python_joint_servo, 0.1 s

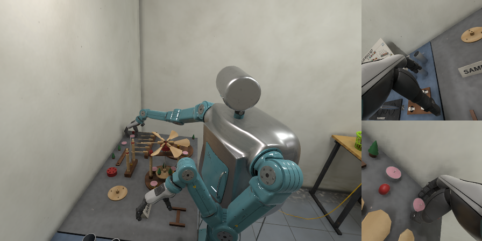R joints 24 57 9 42 64 -49 -27, 425 -725 18, 0 0 -100, 92 -39 0, 44, tips 15 18 125, 21 77 126, 4 77 125. L joints 20 -9 -32 133 -21 -115 18, 403 73 156, 0 0 -100, -100 0 0, 96, tips 15 12 123, 21 -106 124, 4 -106 125. Torso joints 312. Base. Camera 504 548 784, -31 -84 -44, -95 31 7
right.servo_j([0.414, 0.988, 0.166, 0.735, 1.120, -0.861, -0.472])
right.gripper.move(0.044)
right.move_thumb(0.015, 0.018, 0.125)
right.move_index(0.021, 0.077, 0.126)
right.move_middle(0.004, 0.077, 0.125)
left.servo_j([0.355, -0.149, -0.557, 2.315, -0.369, -2.000, 0.317])
left.gripper.move(0.096)
left.move_thumb(0.015, 0.012, 0.123)
left.move_index(0.021, -0.106, 0.124)
left.move_middle(0.004, -0.106, 0.125)
torso.move(0.312)
base.move(0.000, 0.000, 0.000)

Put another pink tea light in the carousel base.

right.gripper.move(0.035)
right.move_thumb(0.015, 0.023, 0.125)
right.move_index(0.021, 0.071, 0.126)
right.move_middle(0.004, 0.072, 0.125)
